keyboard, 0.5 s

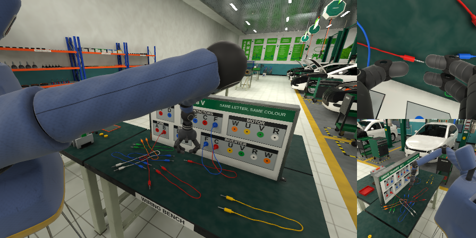R 60 541 877, 2 99 14, -99 0 16, 24, tips 0 -24 158, 15 23 160, -15 23 160. Base. Camera 642, 0 34 94, 100 -1 0

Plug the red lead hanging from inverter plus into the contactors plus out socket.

> d1 f30 w19 i2 q48 j1 x1
